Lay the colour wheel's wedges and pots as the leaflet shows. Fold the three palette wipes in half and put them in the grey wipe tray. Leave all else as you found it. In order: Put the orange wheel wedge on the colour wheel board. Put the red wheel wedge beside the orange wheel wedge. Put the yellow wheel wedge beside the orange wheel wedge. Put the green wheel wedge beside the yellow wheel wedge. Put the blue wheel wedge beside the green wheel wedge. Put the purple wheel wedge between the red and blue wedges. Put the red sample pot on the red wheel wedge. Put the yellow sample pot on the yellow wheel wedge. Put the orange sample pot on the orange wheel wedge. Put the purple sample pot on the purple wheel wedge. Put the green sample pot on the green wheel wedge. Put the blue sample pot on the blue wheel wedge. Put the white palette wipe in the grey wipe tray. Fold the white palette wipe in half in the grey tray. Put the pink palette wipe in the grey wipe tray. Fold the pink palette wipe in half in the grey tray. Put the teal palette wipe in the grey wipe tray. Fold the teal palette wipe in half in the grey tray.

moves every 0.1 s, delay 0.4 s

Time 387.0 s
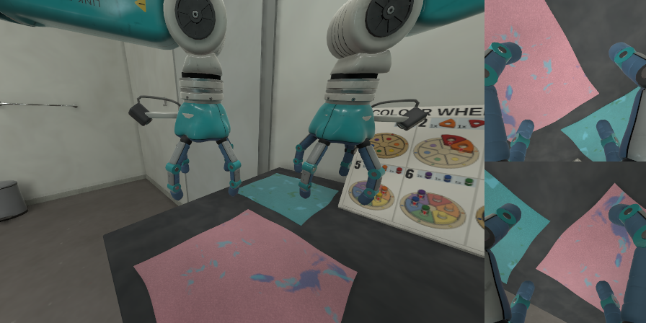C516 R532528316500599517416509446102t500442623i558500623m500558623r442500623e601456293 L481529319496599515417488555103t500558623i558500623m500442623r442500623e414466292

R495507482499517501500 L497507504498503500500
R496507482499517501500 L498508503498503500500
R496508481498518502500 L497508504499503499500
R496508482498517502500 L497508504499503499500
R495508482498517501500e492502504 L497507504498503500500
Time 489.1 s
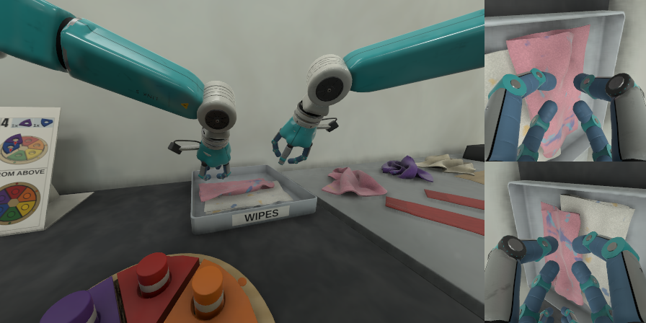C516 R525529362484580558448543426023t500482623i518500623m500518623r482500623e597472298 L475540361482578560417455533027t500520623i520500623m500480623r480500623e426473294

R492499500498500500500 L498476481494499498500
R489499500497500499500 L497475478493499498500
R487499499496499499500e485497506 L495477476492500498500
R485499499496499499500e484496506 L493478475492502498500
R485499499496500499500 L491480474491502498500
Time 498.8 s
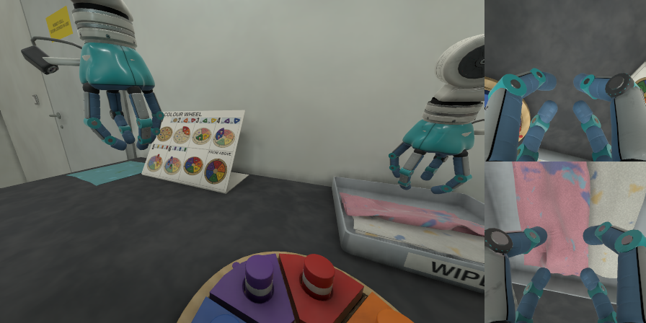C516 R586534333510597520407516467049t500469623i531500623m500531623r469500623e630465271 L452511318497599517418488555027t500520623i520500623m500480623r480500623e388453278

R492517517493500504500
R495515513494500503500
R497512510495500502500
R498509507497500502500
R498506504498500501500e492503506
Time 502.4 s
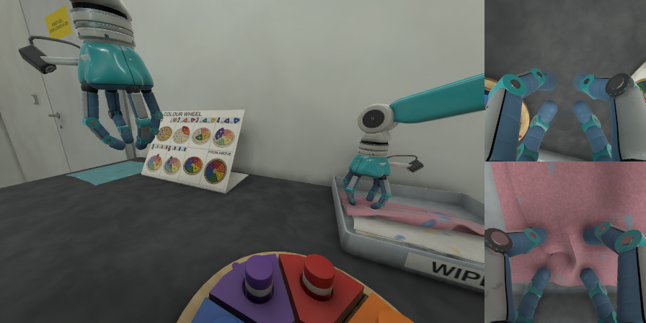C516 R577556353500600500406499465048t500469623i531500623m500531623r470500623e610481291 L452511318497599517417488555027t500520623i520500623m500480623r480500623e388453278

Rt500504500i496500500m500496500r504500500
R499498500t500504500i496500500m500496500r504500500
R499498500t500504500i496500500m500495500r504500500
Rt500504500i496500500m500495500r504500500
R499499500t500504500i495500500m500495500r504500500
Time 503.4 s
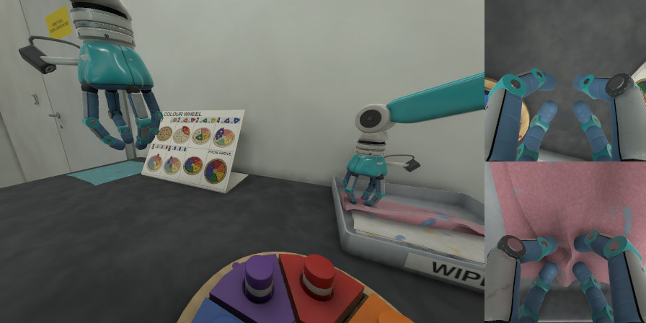C516 R576556353500600500406499465024t500482623i519500623m500519623r481500623e609482292 L452511318497599517417488555027t500520623i520500623m500480623r480500623e388453278

Rt500504500i495500500m500495500r505500500
R499498499t500504501i495500500m500494500r505500500
Rt500504501i494500500m500494500r506500500
Rt500505500i493500499m500494499r506500499
R500498500t500507499i492500499m500492500r508500499
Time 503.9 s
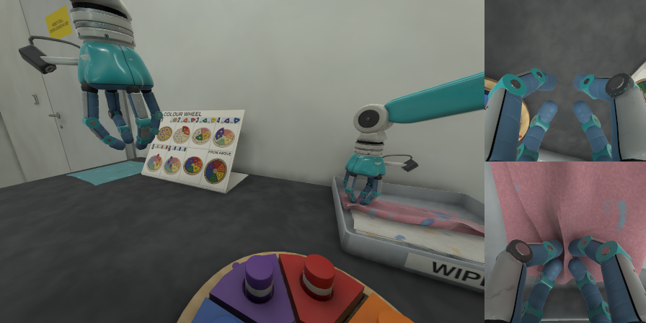C516 R575556354500600500406499465012t500488623i513500623m500513623r487500623e609482292 L452511318497599517417488555027t500520623i520500623m500480623r480500623e388453278

R500498500t500508498i491500500m500490500r510500500
R500498499t500505497i492500496m500489498r508500496
Rt500511494i483500491m500484490r517500491
Rt500516491i476500486m500476485r523500485
Rt500517491i474500485m500475484r525500484
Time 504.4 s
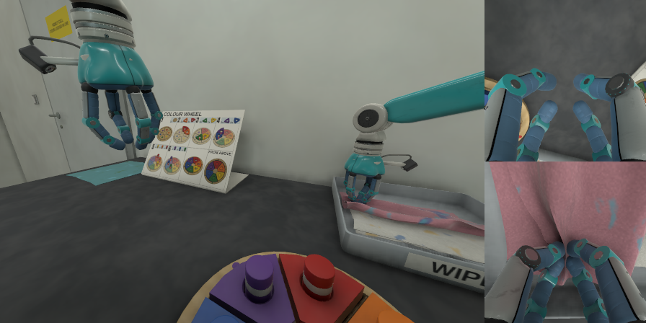C516 R575556354500600500406499465005t500491625i510500626m500510626r490500625e609482292 L452511318497599517417488555027t500520623i520500623m500480623r480500623e388453278

hold
hold
hold
hold
R500500500
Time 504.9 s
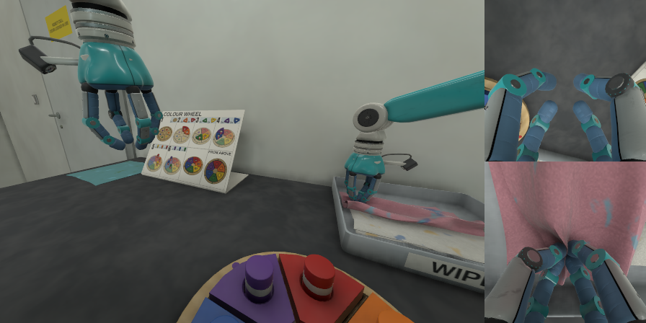C516 R575555354499600500406499465002t500493625i510500627m500508627r490500626e609481292 L452511318497599517417488555027t500520623i520500623m500480623r480500623e388453278

hold
hold
hold
R501498499
R501497499
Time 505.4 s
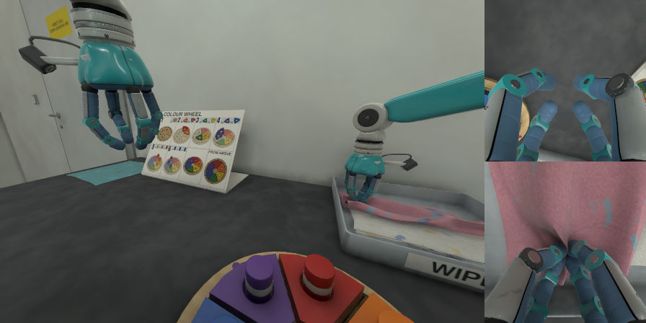C516 R575555354500600500406499465002t500493625i510500627m500508627r490500626e609482292 L452511318497599517417488555027t500520623i520500623m500480623r480500623e388453278

R501495500501500499500
R500493500
R501492501
R502492502501501500500
R503494503502501499500
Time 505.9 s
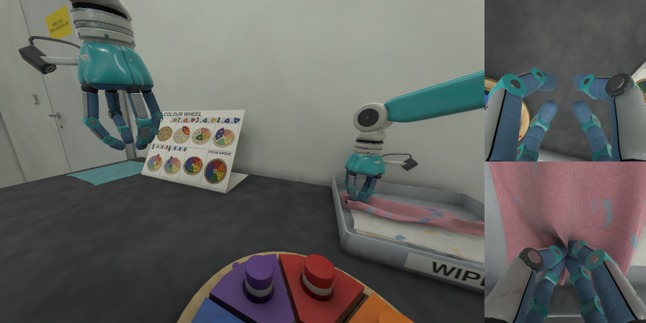C516 R575555354500600500406499465002t500493625i510500627m500508627r490500626e609481292 L452511318497599517417488555027t500520623i520500623m500480623r480500623e388453278

R503495504502500499500
R503496504502499499500
R503496504502500499500
R502497503502500499500
R502497502
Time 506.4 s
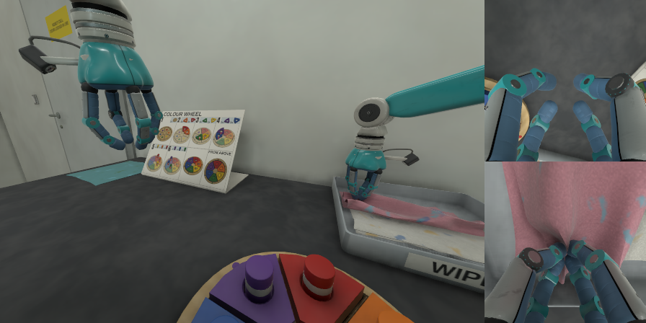C516 R576552355501600502406501466002t500493625i510500627m500508627r490500626e609480292 L452511318497599517417488555027t500520623i520500623m500480623r480500623e388453278

R501498500501500500500
R500498500
hold
R500498499
hold
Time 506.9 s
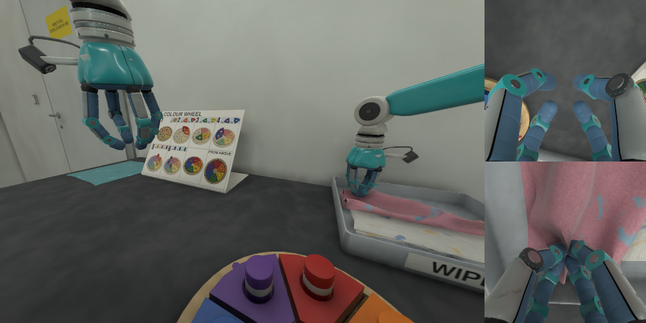C516 R577551357502600505406504466002t500493625i510500627m500508627r490500626e609480292 L452511318497599517417488555027t500520623i520500623m500480623r480500623e388453278

hold
hold
R500499500501500499500
R501498500503500498500
R501498501505500498500
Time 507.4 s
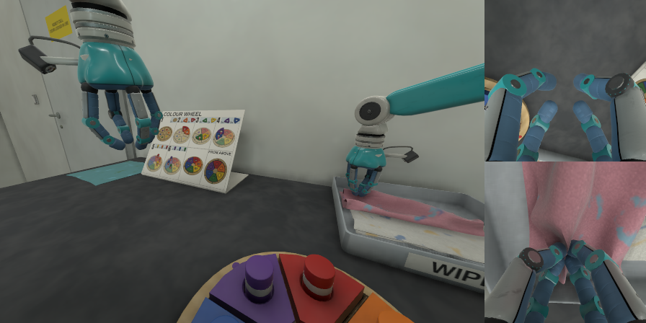C516 R577551357502600505406504466002t500493625i510500627m500508627r490500626e609479292 L452511318497599517417488555027t500520623i520500623m500480623r480500623e388453278

R501498502507500497500
R501498502507500496500e502494499
R501497502508500496500
R501498502508500497500
R502498502508500497500 L500498499
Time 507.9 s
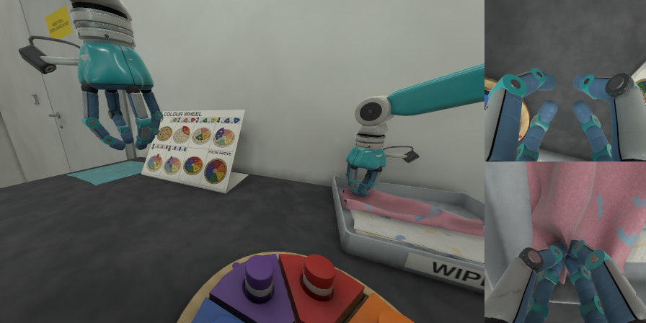C516 R578551358504599509406507466002t500493625i510500627m500508627r490500626e610479292 L452511318497599517417488555027t500520623i520500623m500480623r480500623e388453278

R502498502508500496500
R501498502508500496500
R501498502507500497500
R501498502507500497500
R501498501506500497500
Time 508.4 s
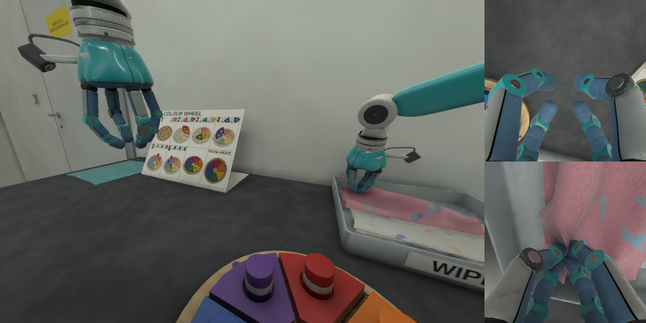C516 R579550360511597523407518468002t500493625i510500627m500508627r490500626e612476290 L452511318497599517417488555027t500520623i520500623m500480623r480500623e388453278

R500498500504499498500
hold
R500499500
hold
hold
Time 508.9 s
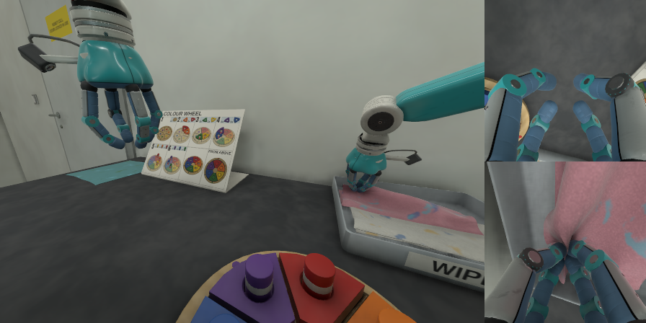C516 R579550362517592535408528471002t500493625i510500627m500508627r490500626e613476289 L452511318497599517417488555027t500520623i520500623m500480623r480500623e388453278

hold
R500499496
R499499494500501500500
R499500494
R499500495
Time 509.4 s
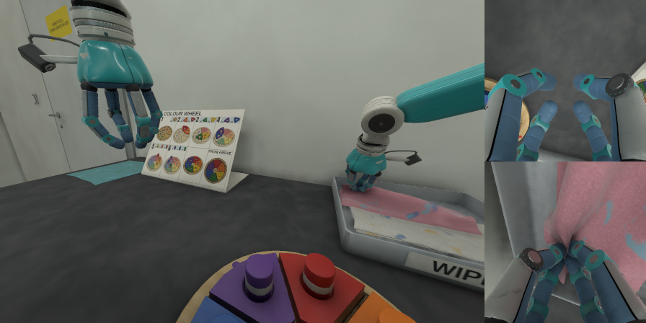C516 R579550362517591537409529471002t500493625i510500627m500508627r490500626e613476289 L452511318497599517417488555027t500520623i520500623m500480623r480500623e388453278

R500500496
hold
hold
R500498499
Rt500516491i475500485m500476485r524500485
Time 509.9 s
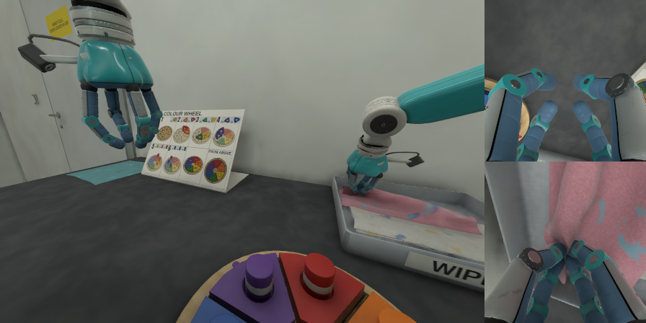C516 R579550360517591537409529472002t500493625i510500627m500508627r490500626e614476289 L452511318497599517417488555027t500520623i520500623m500480623r480500623e388453278

Rt500509494i484500489m500484490r516500490
R501498499t500495497i501500495m500502495r500500495
Rt500485498i512500496m500513496r488500497
R501498498t500484499i514500497m500516497r486500498
R501498498t500486500m500516499r486500499
R501497498t500495500i507500500m500508500r493500500
R501496498
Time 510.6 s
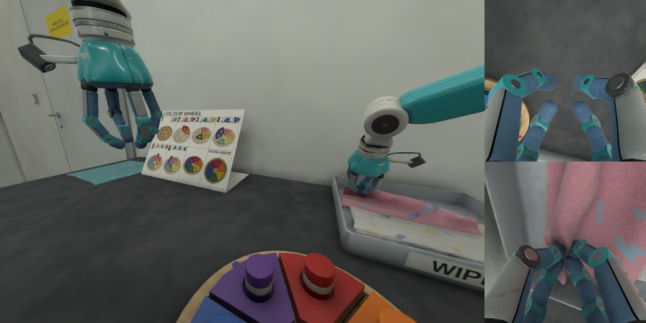C516 R579550359517591537409529472004t500491623i511500625m500509625r489500624e614475288 L452511318497599517417488555027t500520623i520500623m500480623r480500623e388453278

R500495497m500500501r500500501
R500495497
R499495498
R499496498
hold
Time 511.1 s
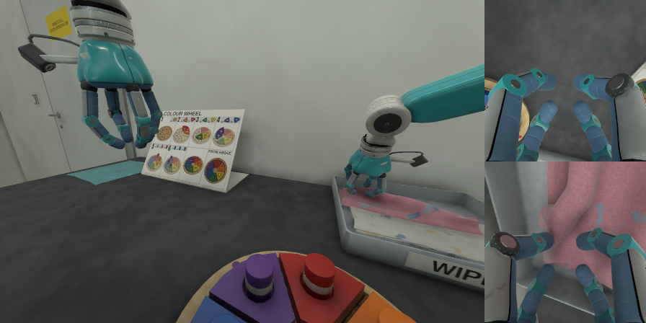C516 R580550359517591537409529472034t500476623i523500623m500524623r476500623e615475288 L452511318497599517417488555027t500520623i520500623m500480623r480500623e388453278

hold
hold
R500496499
R499494498
R499491496
R499489495
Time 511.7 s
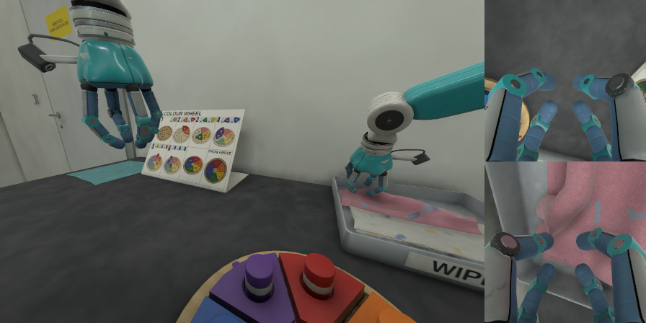C516 R579549358517591537409529472034t500476623i523500623m500524623r477500623e615474287 L452511318497599517417488555027t500520623i520500623m500480623r480500623e388453278

R500487494
R501486494
R502486493
R503486492499500501500
R506484491495500502500e506489493
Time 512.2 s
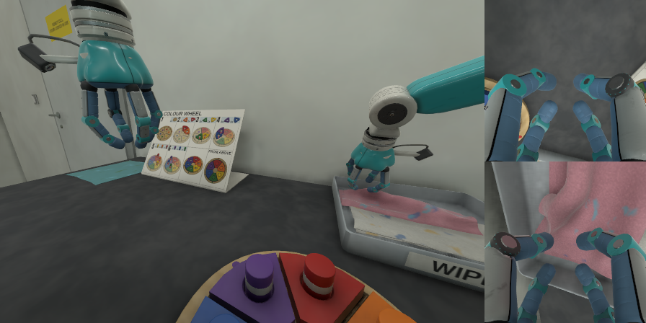C516 R579545357517591537409529471034t500476623i523500623m500524623r477500623e616473287 L452511318497599517417488555027t500520623i520500623m500480623r480500623e388453278

R509481490492500504500e506486492
R512480489492500504500
R513483488492500504500
R511485491493500503500
R509488493495500502500
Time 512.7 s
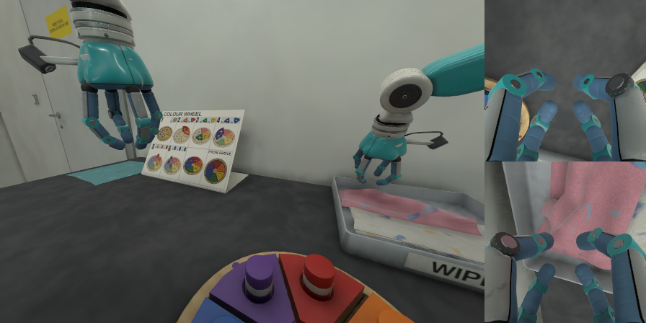C516 R581538353515593532408526470034t500476623i523500623m500524623r477500623e619469284 L452511318497599517417488555027t500520623i520500623m500480623r480500623e388454278

R506491494496500502500
R505494496
R503496498
hold
hold
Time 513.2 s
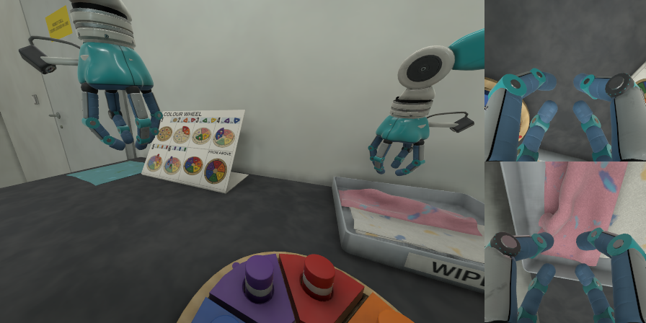C516 R587530348509598520407516467034t500476623i523500623m500524623r477500623e623464279 L452511318497599517417488555027t500520623i520500623m500480623r480500623e388453278

R499499499
hold
hold
R503498497499500500500t500495501i505500501m500505500r495500500
R507498496t500487501i513500501m500513500r487500500
